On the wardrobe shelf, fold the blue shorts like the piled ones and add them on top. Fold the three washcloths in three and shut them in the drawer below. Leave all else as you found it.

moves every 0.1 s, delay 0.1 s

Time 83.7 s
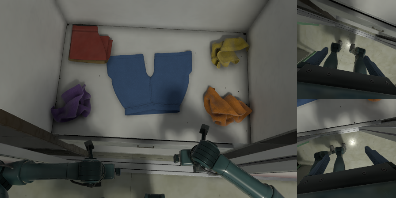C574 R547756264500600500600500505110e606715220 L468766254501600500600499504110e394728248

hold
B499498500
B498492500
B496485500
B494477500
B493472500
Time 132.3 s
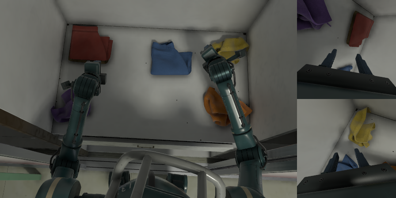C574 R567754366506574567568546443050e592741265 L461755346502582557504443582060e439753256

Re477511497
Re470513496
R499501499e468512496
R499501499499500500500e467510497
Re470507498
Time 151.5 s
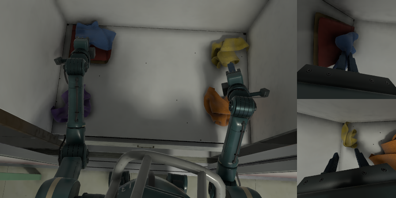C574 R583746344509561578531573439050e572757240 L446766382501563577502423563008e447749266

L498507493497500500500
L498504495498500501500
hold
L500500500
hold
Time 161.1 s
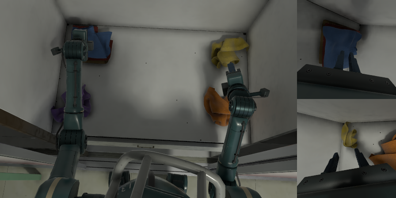C574 R583746344509561578531573439050e572758241 L445764383497580560503440580011e446741277

L506499532511500500493
L505499527511499500500
L504500521510499500500
L503503514507500500500
L501507509
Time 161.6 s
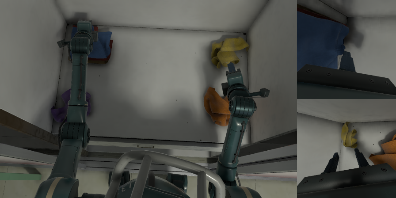C574 R583746344509561578531573439050e572758241 L447764397496568573502427568000e449737282

L500512507
L500516506
L500518505
L500518503
L500514502
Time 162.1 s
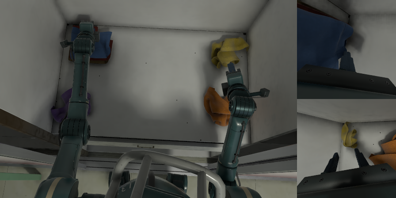C574 R583746344509561578531573439050e572758241 L448772401496567574502426567000e450734284

L500510501
L500505501
hold
L498496499500499501500
L495490497500498502500
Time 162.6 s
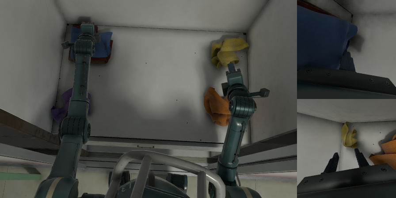C574 R583746344509561578531573439050e572758241 L447775401496567574502426567000e450733285

L492483495500498502500
L488478495500498502500
L486479497500498502500
L485485498500498502500
L482493499500498502500
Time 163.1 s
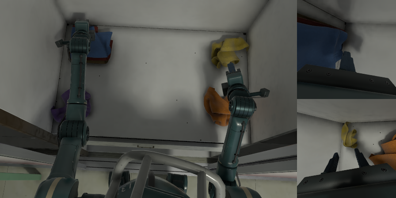C574 R583746344509561578531573439050e572758241 L442766399491566574502426567000e448735283

L479499500500497503500
L480502501500497503500
L484503501500497503500
L490507502
L495512503
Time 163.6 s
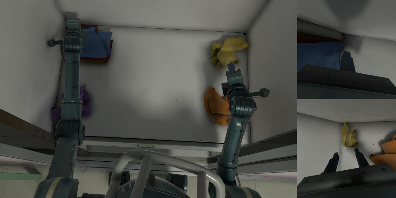C574 R583746344509561578531573439050e572758241 L433766399484566574503426567000e445735284

L498516504
L499518505
L500516505
L500512503
L500506502
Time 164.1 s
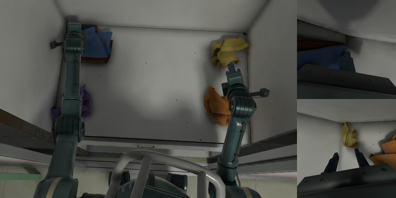C574 R583746344509561578531573439050e572758241 L432774402484566573503426567000e445732286

hold
hold
hold
L501489498
L503479497500501499500e496505495
L505475496
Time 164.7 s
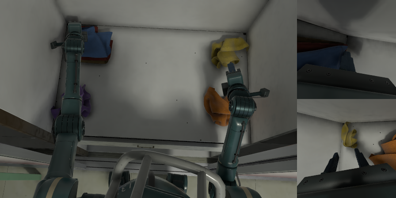C574 R583746344509561578531573439050e572758241 L432773402484566573503426567000e446732286

L505477494
L507481492500501499500
L509484491500501499510
L512487489500501499508
L516490486499501499512
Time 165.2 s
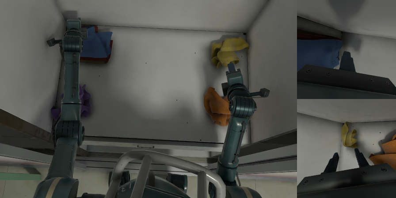C574 R583746344509561578531573439050e572757240 L435762398486566574503426567000e445735283

L522491482499502498500
L528492479499502498507
L532493476499502498500
L535494474499502498506e512514483
L536495473499502498500
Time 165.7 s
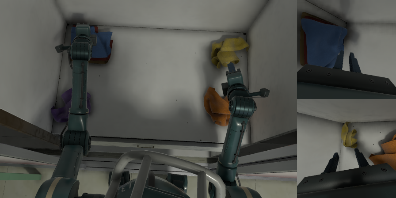C574 R583746344509561578531573439050e572757240 L448757388491567573503427568018e450742275

L536496473499502498506
L534496474
L532498475498501499504
L529500477498502498500
L526501478499502498504
